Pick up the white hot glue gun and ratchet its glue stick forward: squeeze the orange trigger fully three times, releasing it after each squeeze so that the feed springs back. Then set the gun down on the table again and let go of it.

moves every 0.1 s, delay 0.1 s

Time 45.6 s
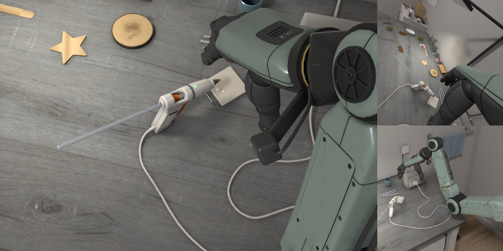C569 R521625311500600500448500585115t519487648i527625649m505626650r484626645e534634233

hold
Rm500498500
Ri497500500m500477498r500488501
Ri495500500m501448482r500451492
Ri493500499m502436455r502430465
Rm502453450r503440438
Rm502480464r504472445
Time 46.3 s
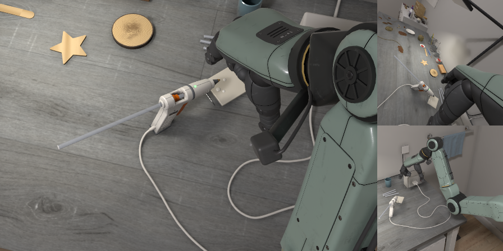C569 R521625310500600500448500585083t519487647i521622650m507558609r485554611e534634233

hold
Rm500498492r500500491
Ri500501500m500499494r500500497
R500502500499502502500t500503501i500497500m500500496
R501506500499506504500t500507501i500494500
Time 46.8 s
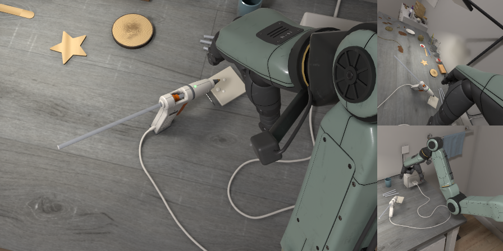C569 R521625311500600500448500586080t520487647i520621650m508552590r487548580e534634233

R502511500498510507500t500510501i500491500
R502514500497513510500t500511500i500490500
R502515500497515511500t500510500i500490500
R502516500497515510500t500510500i500489500
R502516500497515510500t500511500i500495500
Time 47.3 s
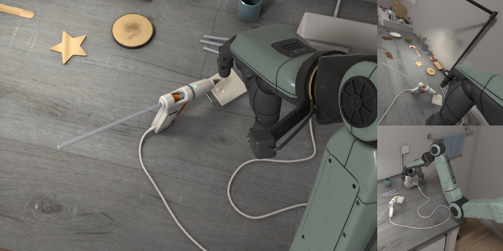C569 R521631310483599497469498595058t520502649i520606650m508553590r487548580e536639229

R501516500497515511500t500505500i500496500
R501518499497515511500t500504500
R502518499497515511500t499500500
R501517500497516510500t500510500i500490500m500500498r500500498
R501517500497516510500t500501500i500499500m500500499r499500500
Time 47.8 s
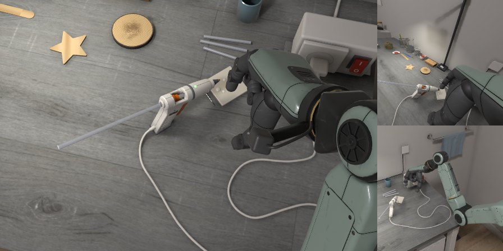C569 R521641310462593499498500600047t519510649i520600650m508553590r487548580e536648221

R500518500497515511500t501504500i500497500
R500518500496515511500t500498500i500505500m500500501r500500501
R500517500497515511500
R500517500497515510500
R499517500497515510500
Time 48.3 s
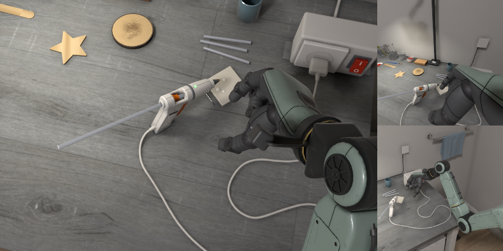C569 R521650311445583507526509596043t520513649i520599650m508553589r487548579e535656212

R498517500497515511500
R498517501497515511500
R498516501497515510500
R497515501496515510500
R496514501496515511500
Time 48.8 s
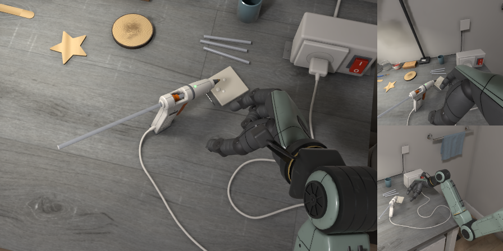C569 R519658312433571520549522584044t520513649i520600650m508553589r487548579e533662204

R495514502497516511500
R494514502497516510500
R494513502497515510500
R494512503497515510500
R493511503497515511500
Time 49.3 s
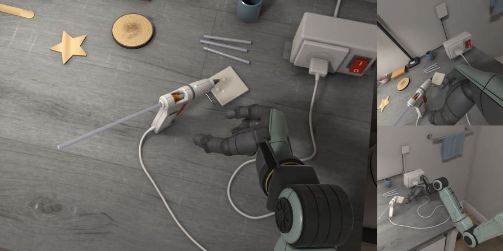C569 R516665314428559537565539565044t520513649i520600650m508553589r487548579e529667197

R492510503497515511500
R492508503497513509500
R494506503497511507500
R496503503499507505500
hold
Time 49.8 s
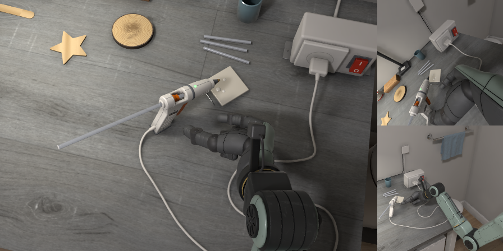C569 R512669316430549552571554546044t520513649i520600650m508553589r487548579e526668194

hold
R499501500
R494504503499500499500
R488507506
R483509509
R481511512
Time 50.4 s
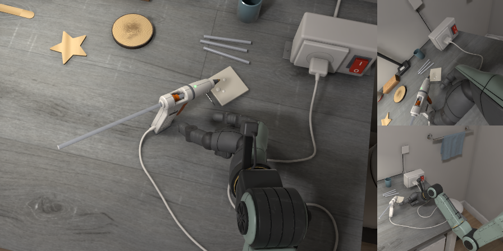C569 R510671318430549552571554545044t520513649i520600650m508553589r487548579e524668194

R481513513
R482513513
R485510510
R489507508500500500500
R492505505
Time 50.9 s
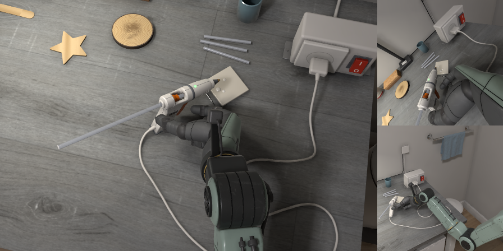C569 R500678325430549552571554545044t520513649i520600650m508553589r487548579e521666198

R494503503
R497502502
hold
hold
hold
Rt500504500i500497500
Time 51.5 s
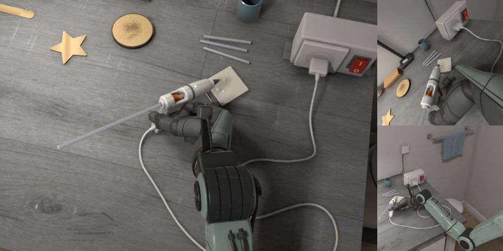C569 R497679327430549552571554545044t520513649i520600650m508553589r487548579e520666199

Rt500505500i500495500
Rt500505500
Rt500504500i500495500
Rt500504500i500495500
Rt500504500i500495500
Rt500499500i500495500
Rt500499500i500499500
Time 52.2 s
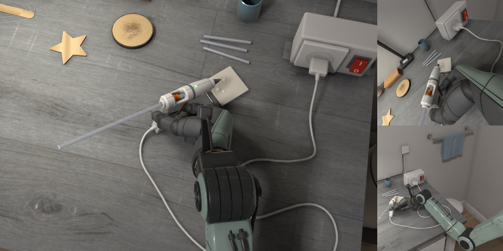C569 R497679327430549552571554545033t520520649i520591650m508553589r487548579e520666199

Rt500504499i500496499m500500499r500500499
Rt500506499i500495499m500500496r500500496
Rt500506499
Ri500495500m500500496r500500496
R500498500m500500496r500500497
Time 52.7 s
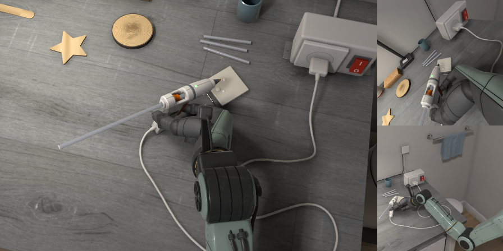C569 R497679327430549552571554545032t519520648i520590650m508553586r487549576e520666199

R500494500m500500496r500501497
R500486500m500500496r500501497
R500477500
R500472500
R500470500
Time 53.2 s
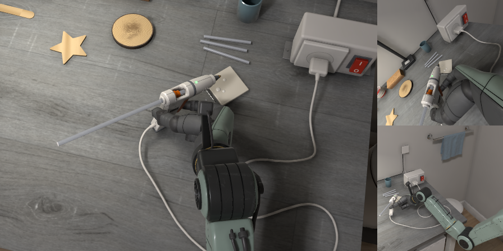C569 R497674326430549552571554545032t519521648i519590650m508553581r487550572e520665200

R500475500
R500481500
R500488500
R500495500
R500498500
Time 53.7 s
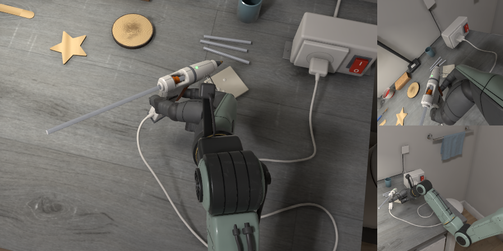C569 R498662326430549552571554545032t519521648i519590650m508553580r487550571e520662205

hold
hold
Rt501513498i502485497m500500501
Rt502525495i504473493
Rt503537490i506462488m500500499r500501499
Rt503537490m500501497r500501498
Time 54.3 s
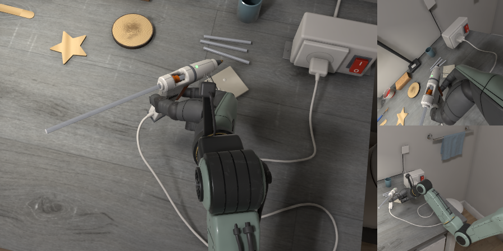C569 R498662327430549552571554545030t519522648i519588650m508553581r487550571e520662205

Rt503537489i506464488m500500497r500501497
Rt504535490m500501497
Rr500501498
hold
hold
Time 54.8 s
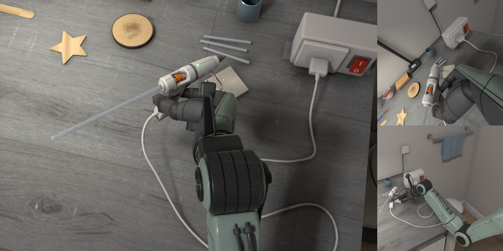C569 R498662327430549552571554545021t518528648i520582649m508554577r487551568e520662205

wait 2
Rt504527492i504474492m500500499
Rt504519495i503481495m500500498r500501499
Rt503511498i502489498
Rt502508499i501492499
Rt501505499i501495499
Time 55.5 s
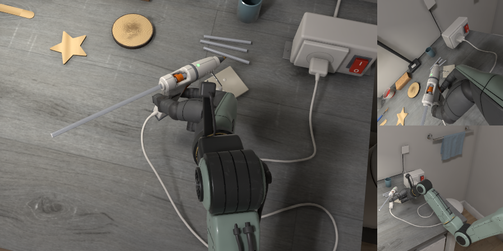C569 R498662327430549552571554545022t520527648i520583649m508554575r487552567e520662205

Rt501504499i501495499m500500501
Rt501504499i501494499r500499501
Rt501504500i501493499m500500503r500499502
Ri500494499m500499503r500498503
Rm500499504r500499503
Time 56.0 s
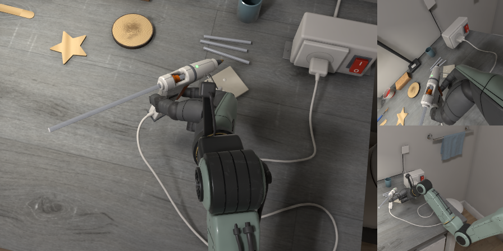C569 R498662327430549552571554545031t520521649i520589650m508554576r487552568e520662205

Rt500506499m500499504r500499503
Ri501494499r500499503
Rt500508499i501491499m500500503r500499503
Rt501519497i503480496
Rt503532492i505467491m500500499r500500499
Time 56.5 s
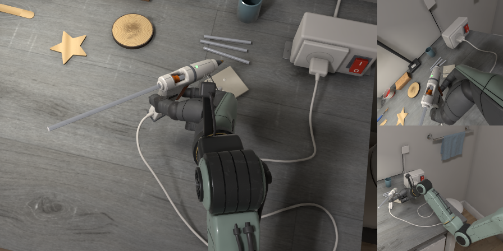C569 R498662327430549552571554545031t519521649i519590650m508553581r487550572e520662205

Rt504540489i507461487m500500497r500501497
Rm500500496
Ri506464488m500500497r500501497
Ri503467488m500501497r500501497
hold
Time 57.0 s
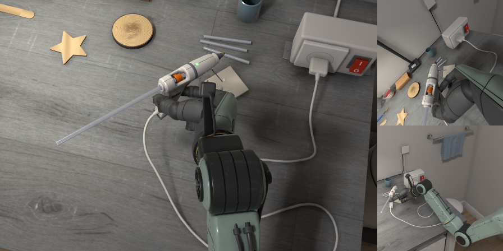C569 R498662327430549552571554545020t518528648i523582649m508553578r487551570e520662205

hold
hold
Rt506534489m500500499
hold
hold
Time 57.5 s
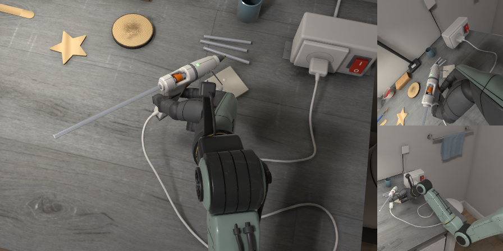C569 R498662327430549552571554545021t519528648i520582649m508554576r487551568e520662205

hold
Rt505531490i505471490
Rt504524494i504478494m500501499r500501499
Rt503516497i502485497
Rt502510498i501491498
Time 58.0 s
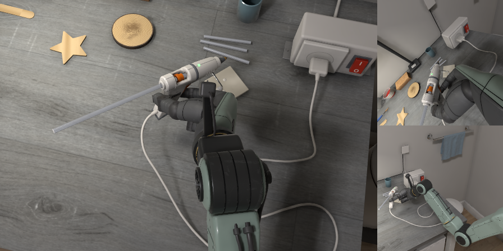C569 R498662327430549552571554545021t520528648i520582649m508554575r487552567e520662205

Rt501507499i500493499
Rt501505499i501495499
Rt500504499i501494499m500499501
Rt500505499i501494499m500499502r500499501
Rt500505499m500499503r500499503
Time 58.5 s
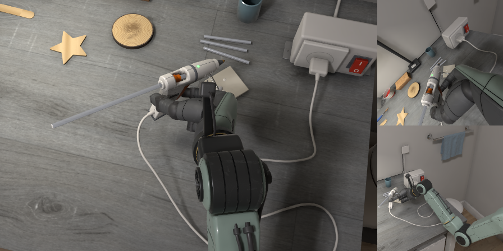C569 R498662327430549552571554545030t520522649i519589650m508554575r487552567e520662205

Rt500505499i501493499m500499504r500498504
Ri501493499m500499504
Rt500505500r500499503
Rt500509500i501490499m500500503r500499503
Rt502520497i503479496
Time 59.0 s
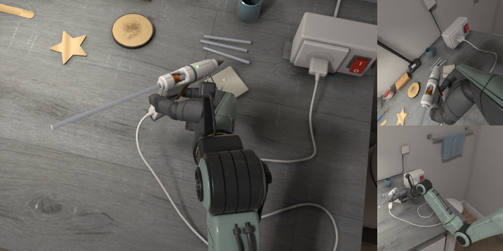C569 R498662327430549552571554545031t520521649i519589650m508553581r487550572e520662205

Rt503534492i505467491m500501500r500500499
Rt504541488i507460487m500501497r500501497
hold
Ri506463487m500500497r500501497
Rm500500497
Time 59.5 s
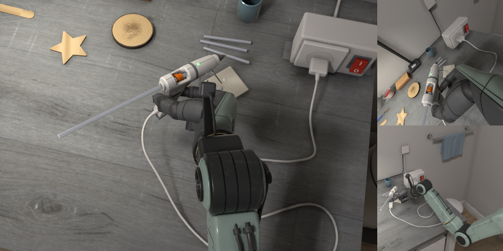C569 R498662327430549552571554545020t519528648i522582650m508554579r487550570e520662205

Rr500501498
hold
hold
hold
hold
Rt504528492i505473491m500501499r500501499
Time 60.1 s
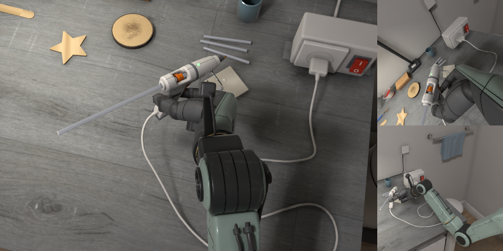C569 R498662327430549552571554545020t519528648i520582649m508554577r487551568e520662205

Rt503520495i503480495m500501498
Rt503513497i502487497
Rt502509498i500491498
Rt501506499i500493499
Rt501504500i501494499m500500501
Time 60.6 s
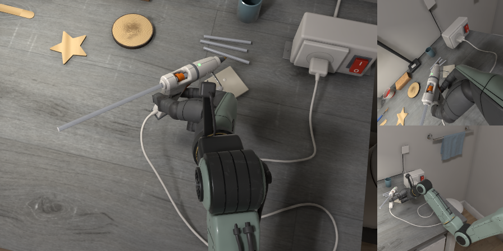C569 R498662327430549552571554545022t520528648i520584650m508555575r487552567e520662205

Rt501505500i501493499m500499501r500499501
Rt500506499i501493499m500499503r500499502
Rt500506499i501493499m500499503r500498503
Ri501493499m500499504r500499503
Rm500499504r500499503
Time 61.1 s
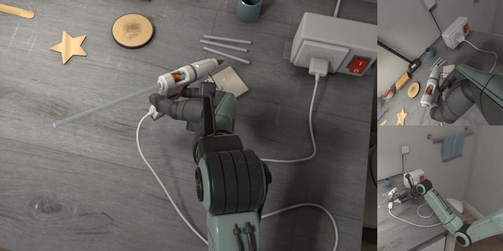C569 R498662327430549552571554545031t520521649i519589650m508553578r487551570e520662205

Rt500506499i501493499r500499503
R500501500m500500503
R500508499r500499502
R499517499m500500502
R499526499501500500500
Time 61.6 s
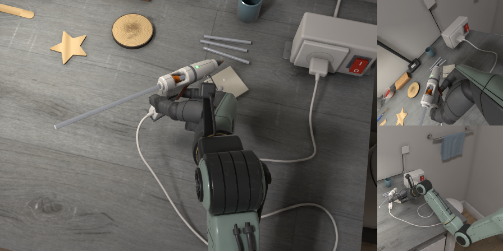C569 R498663326430549552571554545031t519521649i519589650m508553582r487549573e520663204

R499530499m500500501r500500501
R499526499i501493499m500500501
R500519499
R500513500
R500508500
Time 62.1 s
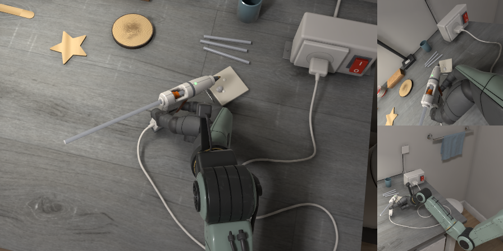C569 R497677326430548552571554546031t519521649i519590650m508552584r487549574e520666199

R500505499500501499500
R500504499
hold
hold
hold
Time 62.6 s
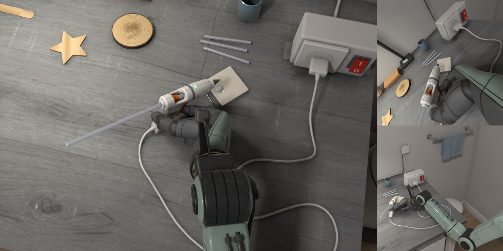C569 R497679326431549553572553545031t520521649i519589650m508552584r487549574e520666198

hold
Rt499504500i500496500
Rt500501500i500499500
Rt500499500i500501500
hold
Rt500499500i500501500
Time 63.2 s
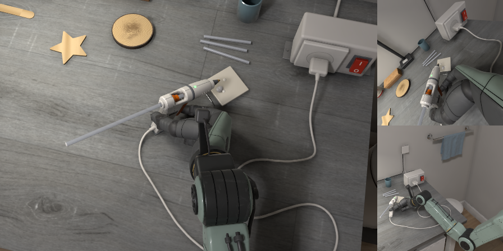C569 R497680326431549553572553545033t520519649i519590650m508552584r487549574e520666198

Rt500499500i500502500
Rt500496500i500505500
Rt500493500i500508500m500500503r500500502
Ri500508500m500500504r500499504
Ri500505500m500500504
Rt499499500r500500503
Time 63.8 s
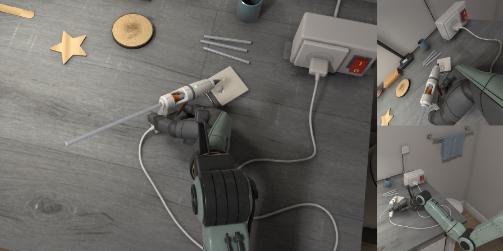C569 R497680326431549553572553545044t520513649i519599650m508552587r487548577e520666198

Rm500500502
R503498498r500500501
R508494494t500501500
R514490490
R519485486
R523480483
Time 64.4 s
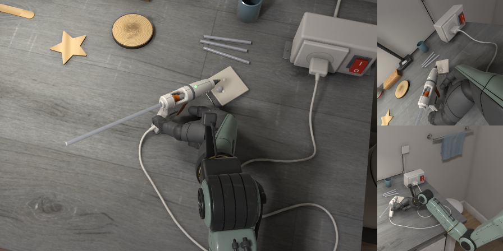C569 R501676323431549553572553545044t519513649i519600650m508552590r487548579e522668195

R527475480
R527470480
R527468481
R524469483500499500500
R518474487
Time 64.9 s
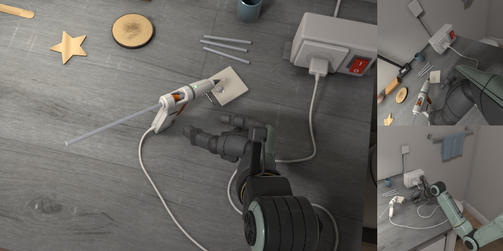C569 R514663313431549553572553545044t519513649i519600650m508552590r487548579e526668194

R511482492
R505492496
hold
hold
hold
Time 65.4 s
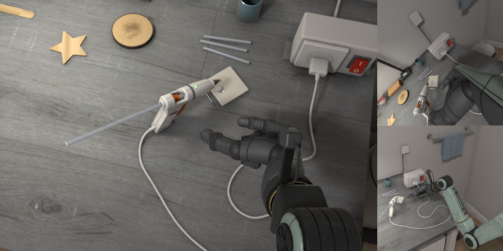C569 R520655309431549553572553545044t519513649i519600650m508552590r487548579e529668195

hold
hold
hold
hold
hold
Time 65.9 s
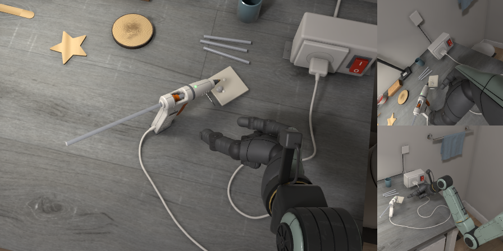C569 R520655309430549553572553545044t519513649i519600650m508552590r487548579e529668195

hold
hold
hold
hold
hold
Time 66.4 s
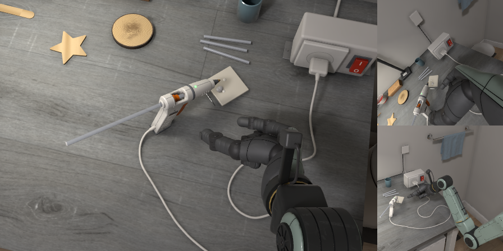C569 R520655309430549553572553545044t519513649i519600650m508552590r487548579e529668195

done
